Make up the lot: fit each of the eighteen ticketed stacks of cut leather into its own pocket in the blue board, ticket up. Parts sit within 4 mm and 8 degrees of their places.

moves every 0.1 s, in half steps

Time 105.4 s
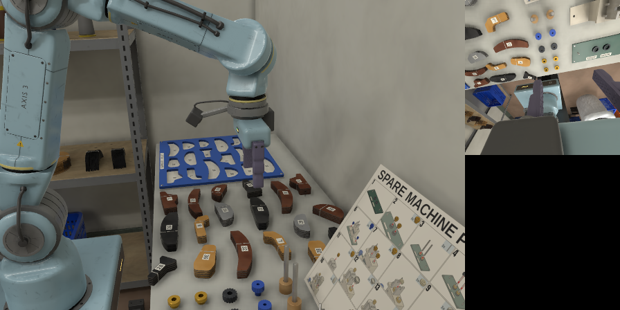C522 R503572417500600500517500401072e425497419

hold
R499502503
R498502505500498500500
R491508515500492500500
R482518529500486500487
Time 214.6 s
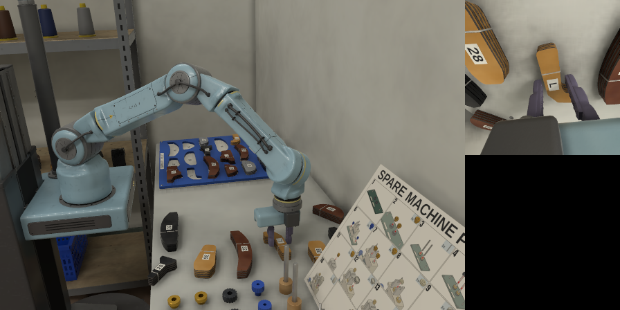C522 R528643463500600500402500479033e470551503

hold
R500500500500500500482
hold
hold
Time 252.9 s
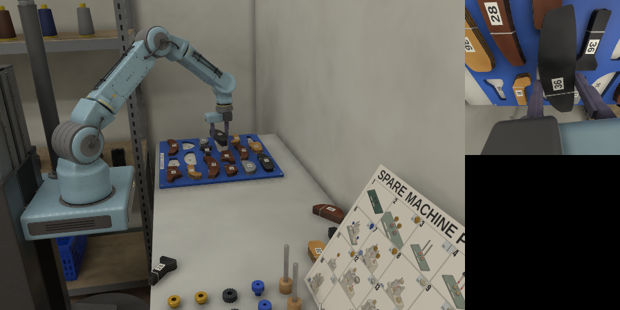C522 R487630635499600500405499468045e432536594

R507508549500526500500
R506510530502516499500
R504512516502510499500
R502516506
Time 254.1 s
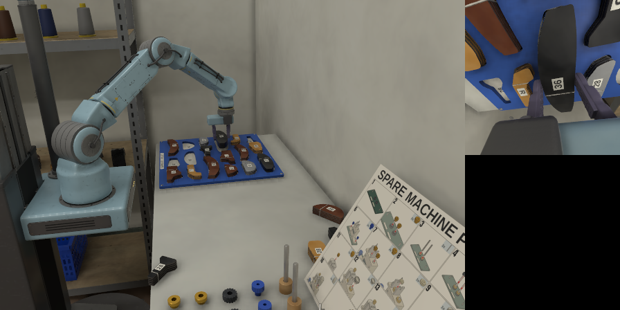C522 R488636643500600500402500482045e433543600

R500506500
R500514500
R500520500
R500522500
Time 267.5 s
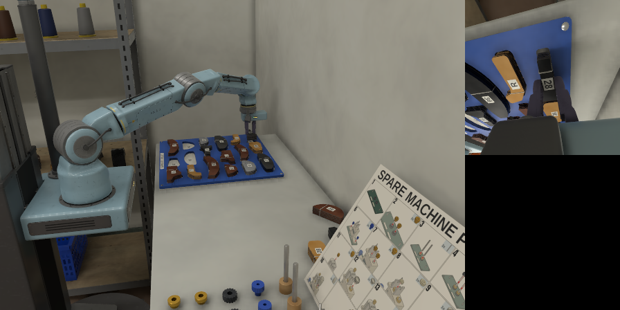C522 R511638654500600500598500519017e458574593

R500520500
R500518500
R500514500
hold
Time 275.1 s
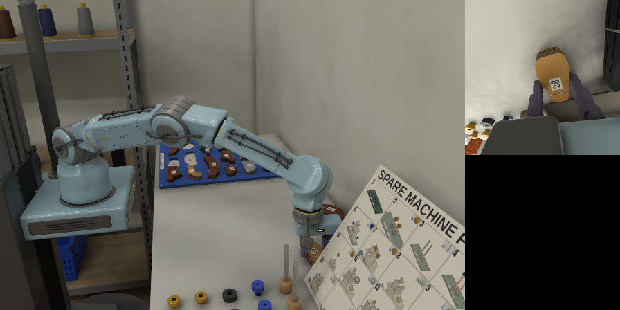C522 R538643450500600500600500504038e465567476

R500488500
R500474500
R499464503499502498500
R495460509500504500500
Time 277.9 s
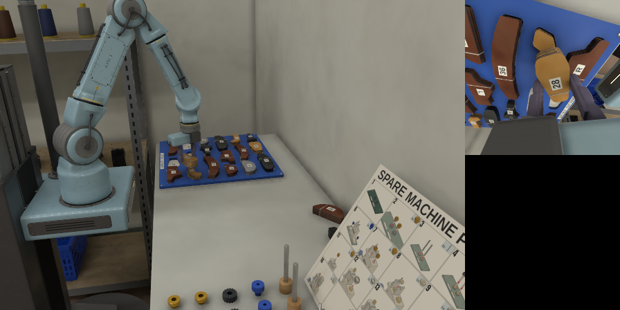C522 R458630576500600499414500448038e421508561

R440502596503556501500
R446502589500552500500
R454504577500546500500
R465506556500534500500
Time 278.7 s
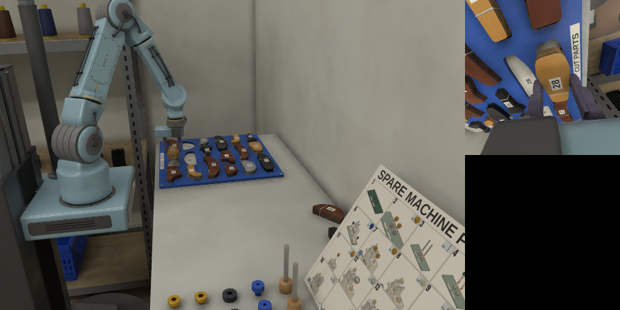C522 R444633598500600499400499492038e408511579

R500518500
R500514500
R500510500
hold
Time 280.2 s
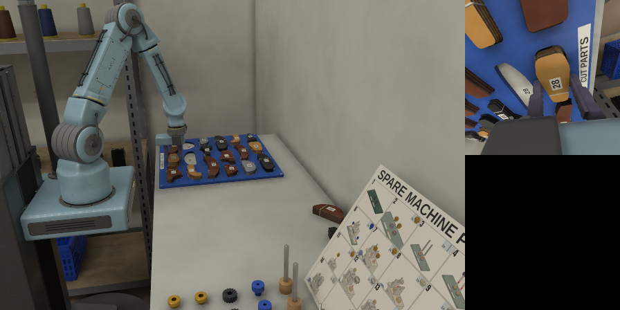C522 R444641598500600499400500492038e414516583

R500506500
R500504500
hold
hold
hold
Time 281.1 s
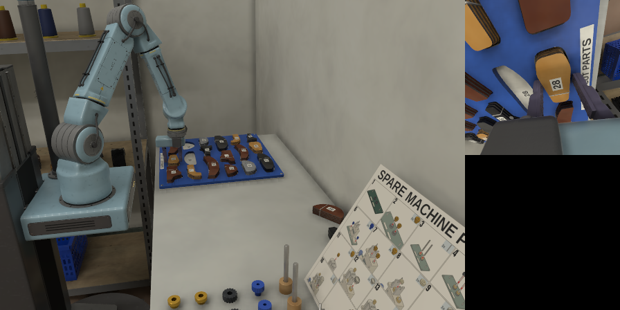C522 R444642598500600500400500492044e415516583

R502494499
R504482498
R504470498
R506462498500498500500
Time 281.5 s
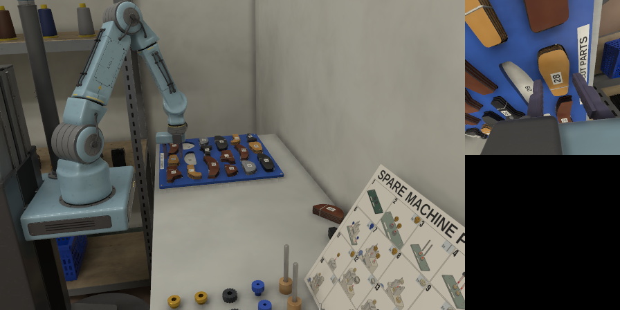C522 R445638598500600500400500492044e413514581

R512466486502490499514
R523478471502480499500
R537490452503468501500
R550496438505458502500
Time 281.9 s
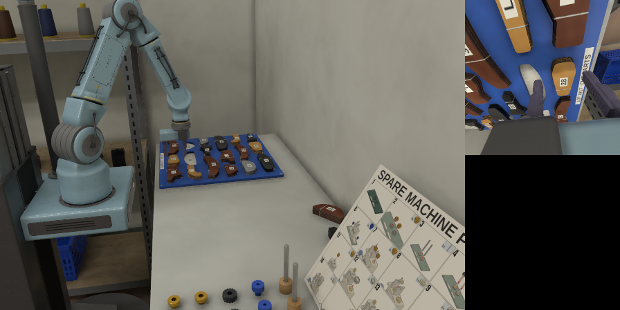C522 R451633591499600502404500473058e415511574

R560500425505452502500
R562500420505446502500
R561500423503446503500
R565500417503444503500
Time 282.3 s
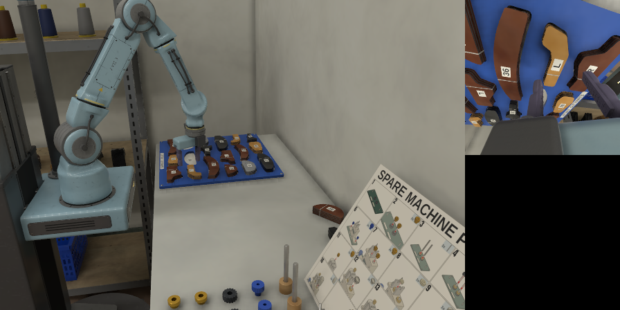C522 R464633574496600505421499438058e428511559

R566500414503442503500
R571500406504438505500
R575500400504432505500
R578500396502430506500
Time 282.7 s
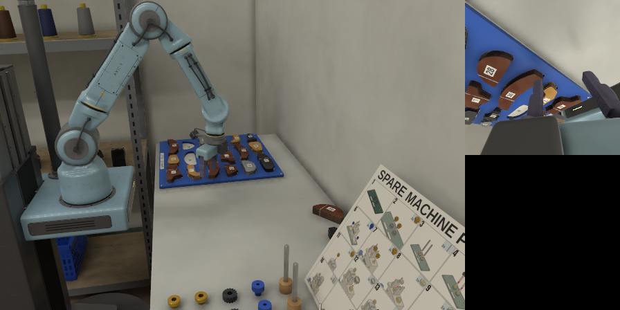C522 R480633553490599504459500409058e440514543

R580500395503430507500
R580502395501430508500
R579502394500430506500
R578500396500430506500
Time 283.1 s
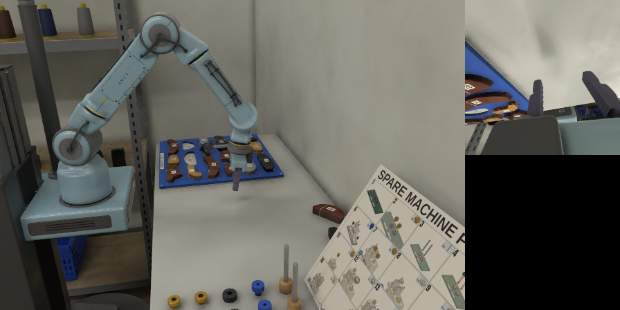C522 R498633531483599498510500401058e451521528

R578500396499432507500
R581500393496430506500
R581500393496428506500
R582500395496430506500
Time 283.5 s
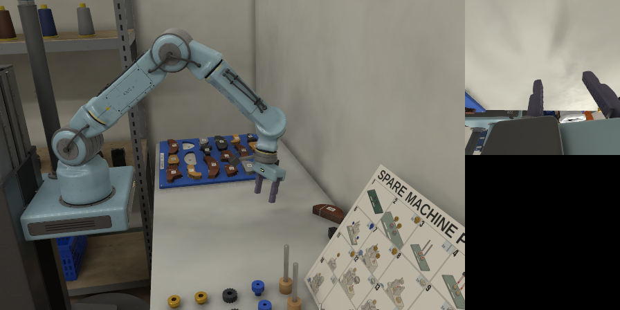C522 R516633508482597487559500419058e460531517

R584500394495430504500
R583500397494430502500
R584500394494428502500
R586500395493428503500
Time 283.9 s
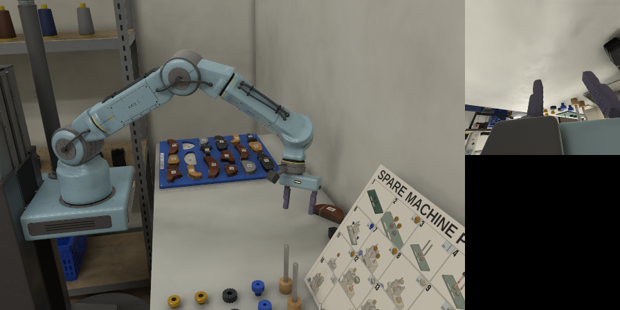C522 R534633485488596475591501459058e467544507

R585500398492430501500
R583500403494432500500
R573502414493440499500
R560504432495452498500
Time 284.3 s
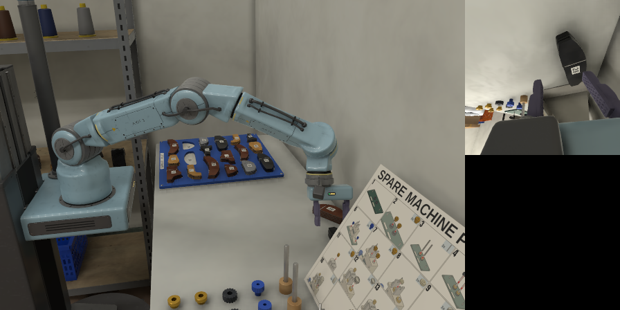C522 R550633464501595468600500505058e472560498

R547504450497464497500
R534506467497474499500
R518508482497484499500
R510512492499492498500
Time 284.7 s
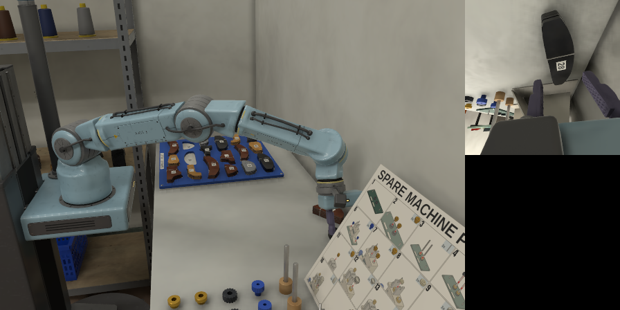C522 R556635458507594467598500522058e475571495

R506514498
R503516501
R501512502
R500506500
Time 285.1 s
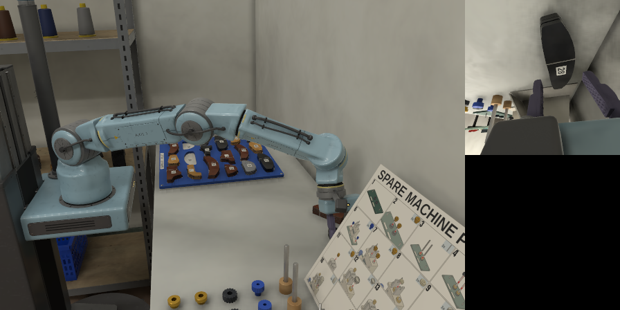C522 R557637458508594467598500522058e475573494

hold
hold
hold
R500508500
R502514499
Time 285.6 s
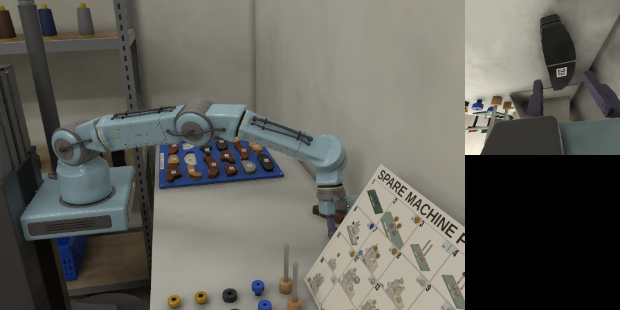C522 R557638458508594467598499522058e475573494

R502520499
R500520500
R500516500
R500512500
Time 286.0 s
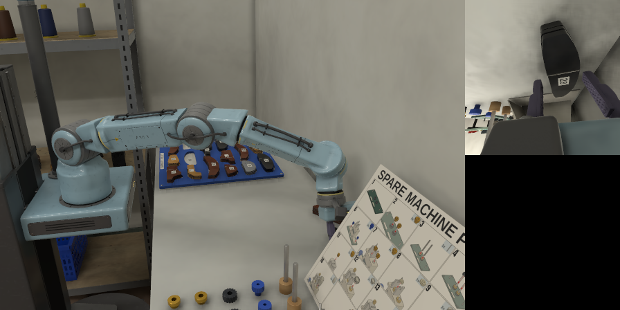C522 R557642457508594468598500522058e476576494

hold
hold
hold
R500500500500500500473
hold
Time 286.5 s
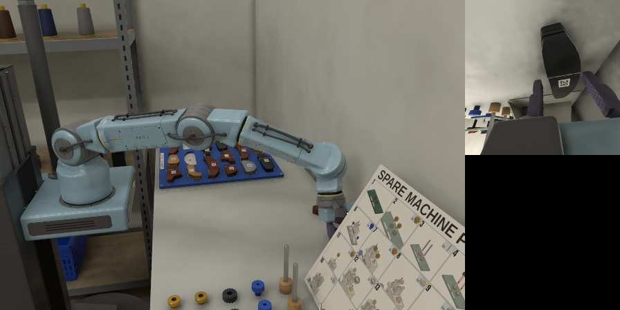C522 R557643458508594468598500522055e476576494

hold
hold
hold
hold
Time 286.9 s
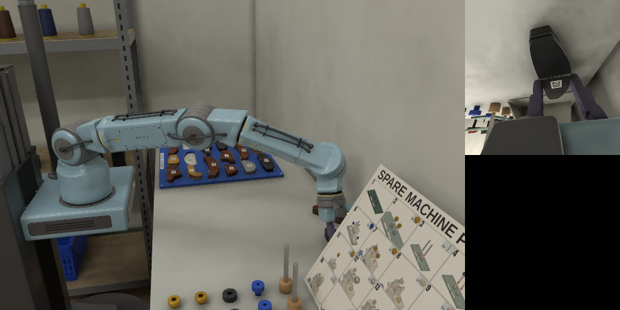C522 R557643458508594467598499522039e476576494

hold
R500500500500500500490
hold
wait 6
R500488500
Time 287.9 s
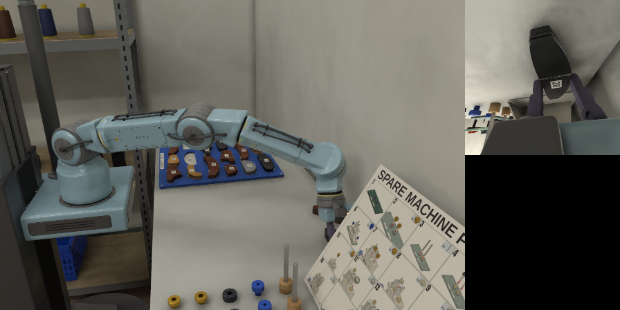C522 R557643458508594467598499522038e476576494

R500476500
R497464503500502500500
R493460509500506500500
R484456524500514500500
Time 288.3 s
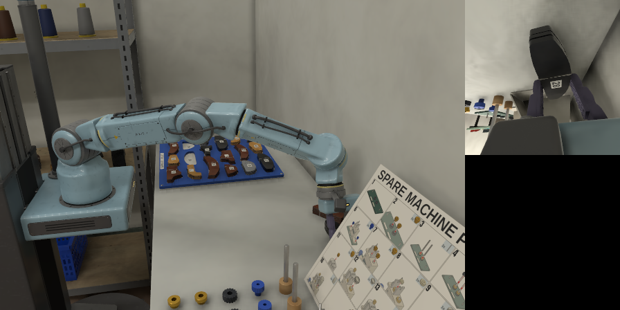C522 R556636458507594467598499520038e475571495

R473462539501524502500
R460474560501536502500e485434528
R447484580500548500500e483426537
R434490597500558500500e483426548
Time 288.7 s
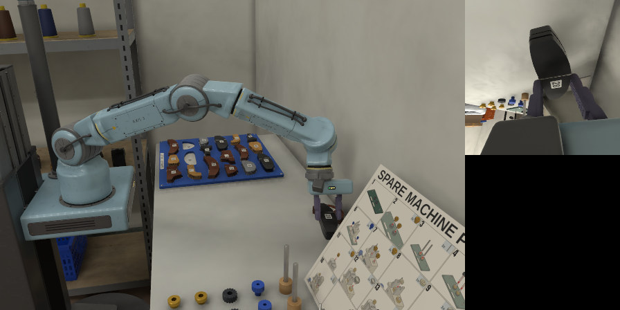C522 R548630471499594467600499494038e472556501

R427496606501566502500
R424500609501568502500
R425502611499568503500
R424500616500568500500
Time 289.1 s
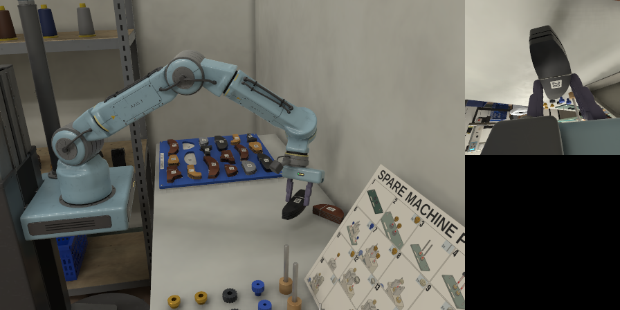C522 R533630490485594470588500453038e468543513

R424500616500568500500
R424500614501570502500
R427500617501570502500
R427500617501568502500
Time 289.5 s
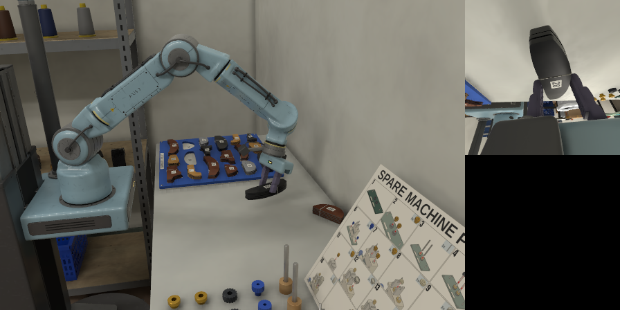C522 R515630518471594483549499413038e463534524

R427500617500568500500
R430502613500568500500
R429500616503568501500
R429500616503568501500
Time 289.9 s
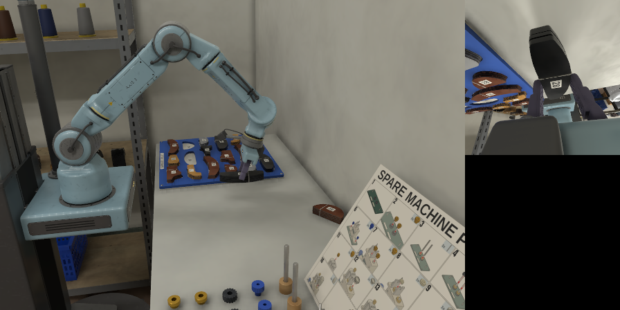C522 R499630542467594499500499400038e456526533

R431500615500568500500
R431500615500568500500
R432500617502568499500
R433500616502568499500
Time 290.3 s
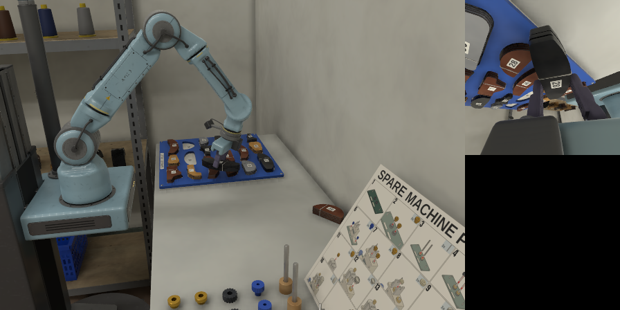C522 R483630567471594516451499413038e448519543

R433500616500568500500
R434498614501568502500
R433498614503568501500
R442500600502560499500
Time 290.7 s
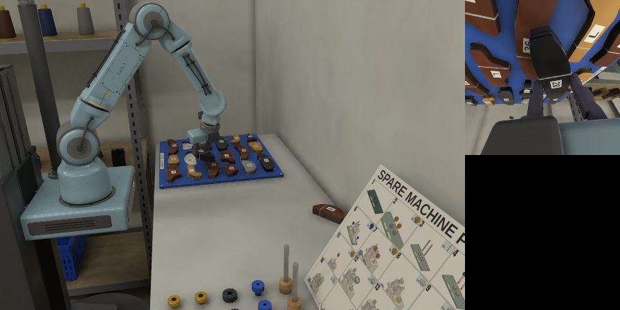C522 R470630588480594527418499443038e437514554

R449504586500552500500
R461506568500540500500
R471506551502530499500
R484508530502518499500
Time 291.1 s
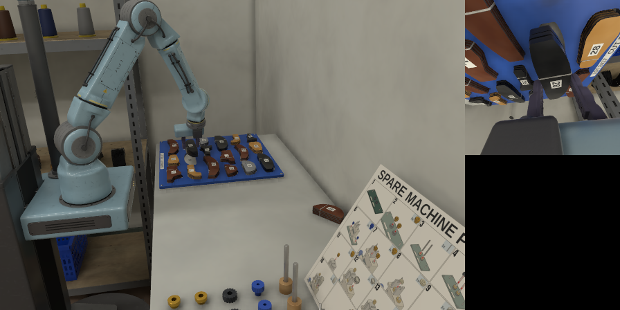C522 R459631606492594532403499477038e431513562

R490512517500510500500
R497518508
R499518503
R502516499
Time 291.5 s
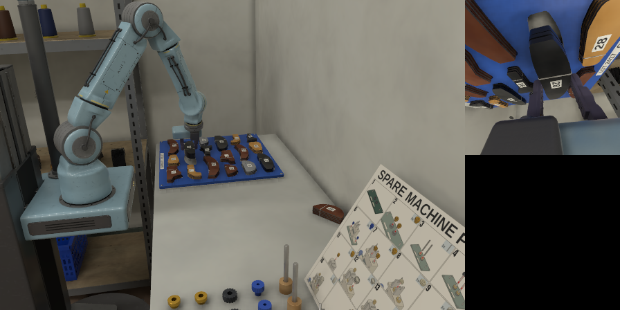C522 R458634608493594533402499482038e432515565

R500512500
R500506500
R500502500
hold
hold
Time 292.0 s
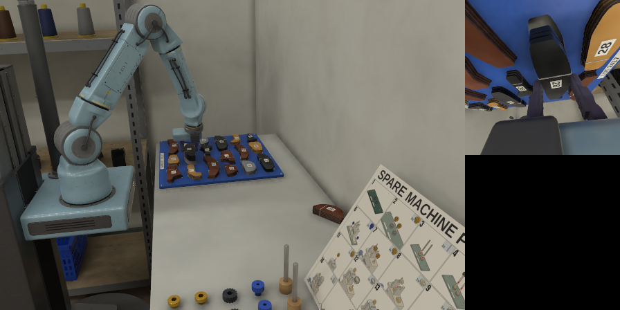C522 R458636608493594533402499481038e434516565

hold
R499508498
R499514498e520510492
R500520500e525514492
R500520500e522514495
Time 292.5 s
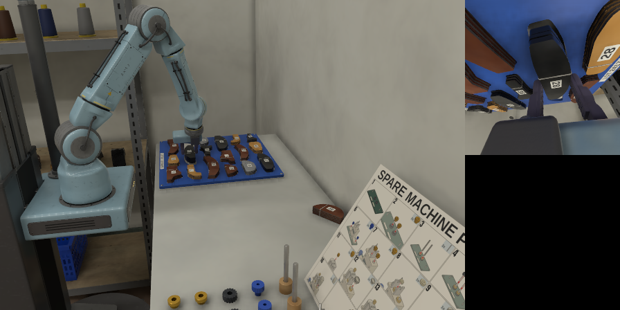C522 R458638608493594533402499482038e437517564

R500518500e517512499
R502512499e513508499
R500508500e508506499
Re504502498
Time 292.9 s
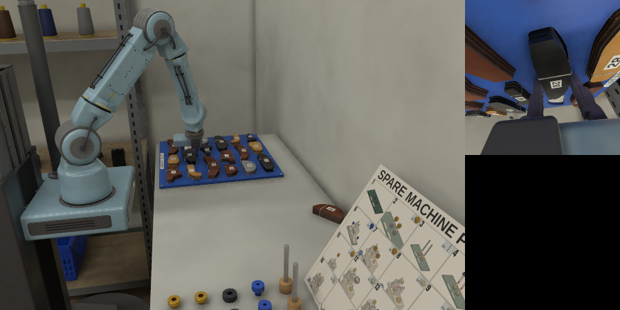C522 R458641608493594533402499481038e440520564

hold
R500500500502500499500
hold
hold
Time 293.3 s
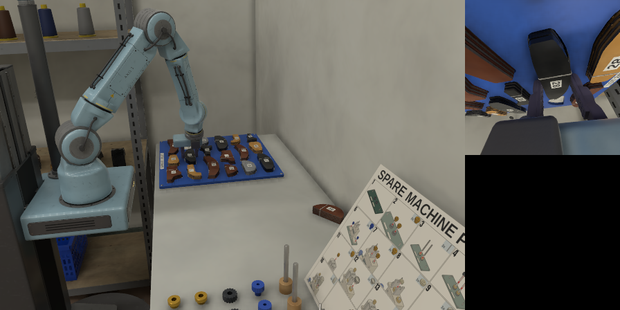C522 R458641608493594533402499482038e440520563

hold
R501502502500500500510
R501502502500500500506
hold
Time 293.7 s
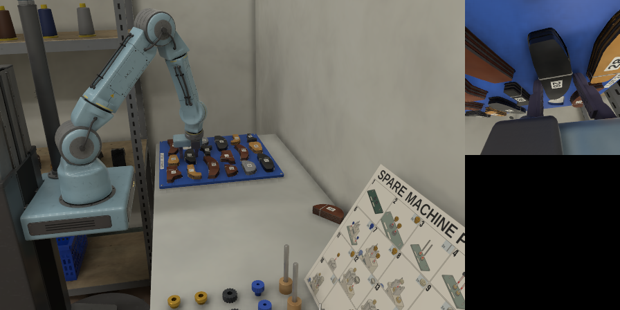C522 R458642608493594533402499481045e440520563

hold
R500492500
R502482499
R504470498
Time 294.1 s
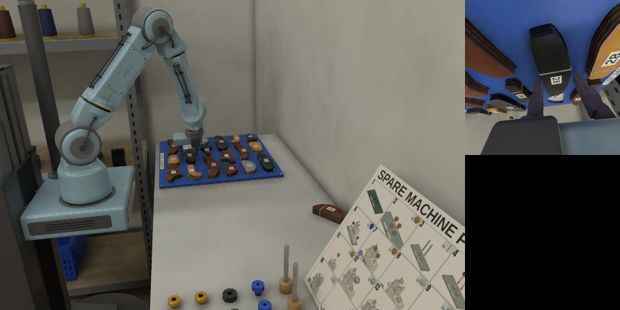C522 R458639608493594533402499481045e439519563

R506462498500496500500
R509466490500488500518
R518480475500478500500
R531492461500464500500
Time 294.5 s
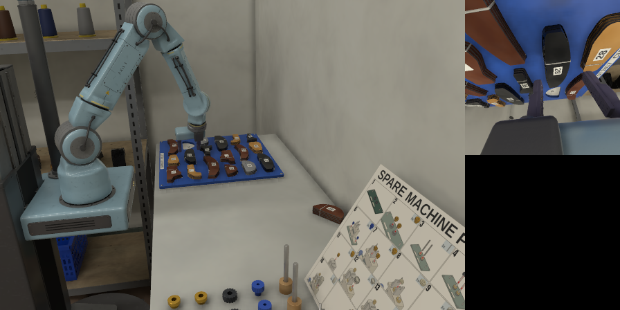C522 R461633605489594532405500469063e435515561

R543498447503450501500
R552500433503438501500
R560500421501428502500
R563502418501422502500
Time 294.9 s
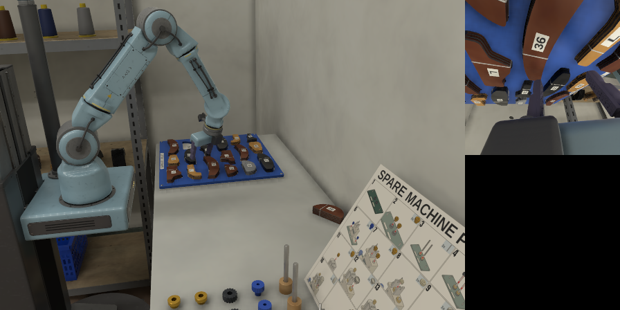C522 R473633590474593524431499428063e444518553

R568502413501420502500
R567500412500422500500
R567500412500420500500
R569502411501420502500
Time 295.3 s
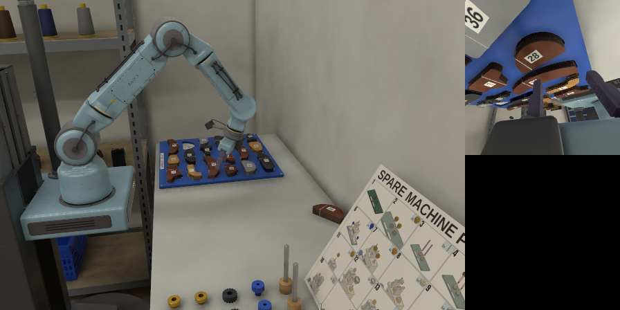C522 R488633571464593506483500401063e454525545

R570502413501420502500
R570500413499420503500
R569500415498420501500
R571502414498420501500
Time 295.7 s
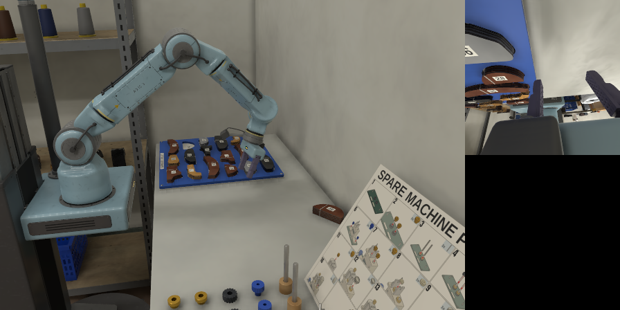C522 R502633554464592487534500406063e461533539

R571500414498420501500
R575500415498420501500
R576502417500420500500
R577502414500420500500
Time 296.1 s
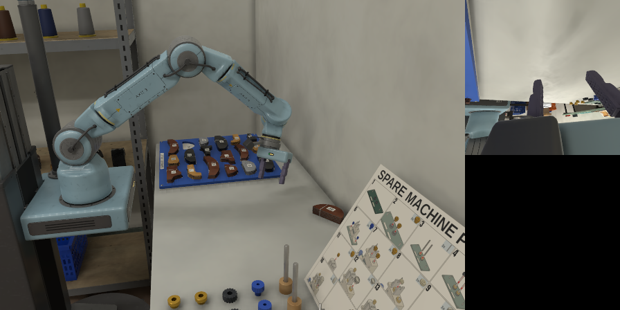C522 R520633533479592467585500448063e466538534

R575500415498420501500
R577500419497420499500
R577500420497420499500
R579500418499418498500
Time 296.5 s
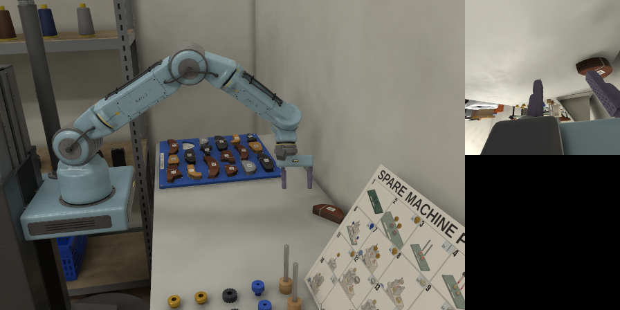C522 R534633517498591459600501497063e468541526

R577500420499418498500
R573502426499424498500
R566504436499430498500
R554504447498442496500
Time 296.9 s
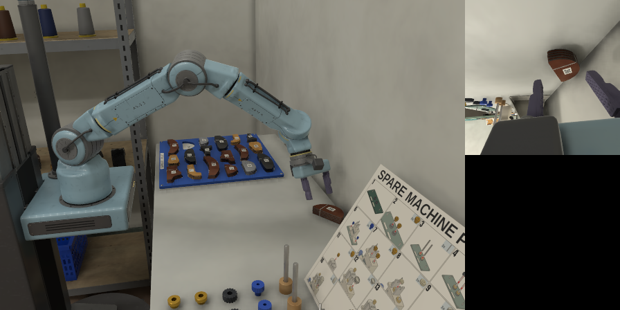C522 R550633500520591463587501550063e469545513

R541504463501458497500
R529506477501472497500
R516508487501484497500
R508512494502492499500
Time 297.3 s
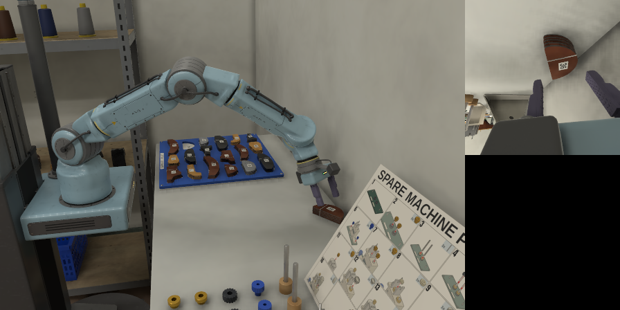C522 R556634494529590469573500569063e469549505

R504516500500496500500
R501516502
R499512503
R500506500
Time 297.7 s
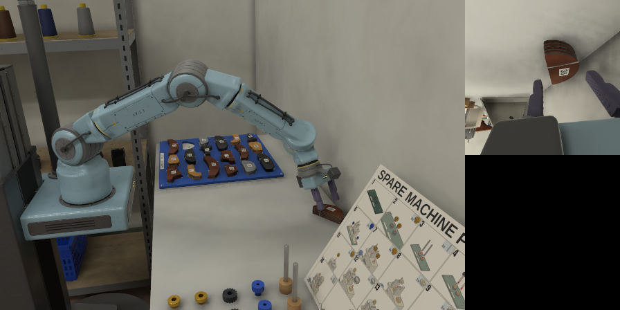C522 R557637494530590469571500570063e470551505

hold
hold
R501508502
R501516502
R501520502
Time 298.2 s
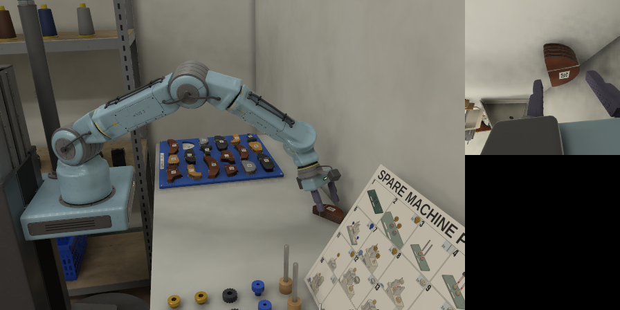C522 R557639494530590469571500570063e471552505

R500518500
R500516500
R500512500
hold
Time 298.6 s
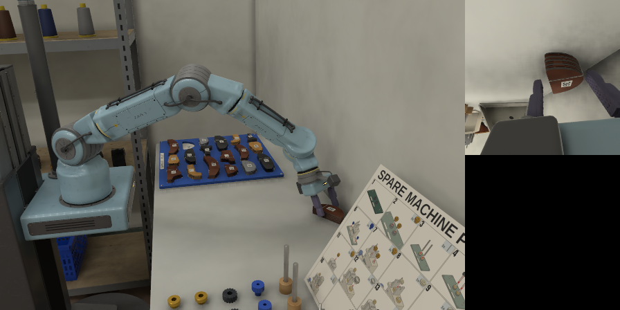C522 R557643494530590469571500570063e472554505

hold
R500500500500500500475
hold
hold
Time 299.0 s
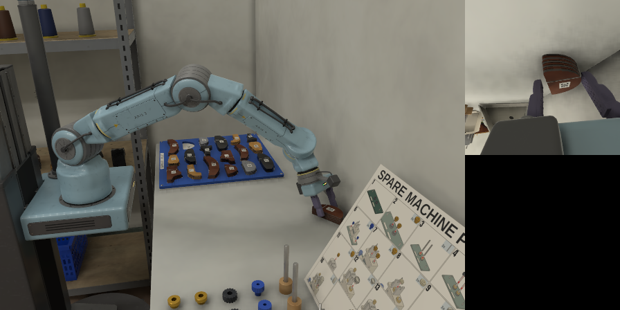C522 R557643494530590469571500570050e472554506

hold
hold
hold
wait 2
R500490500
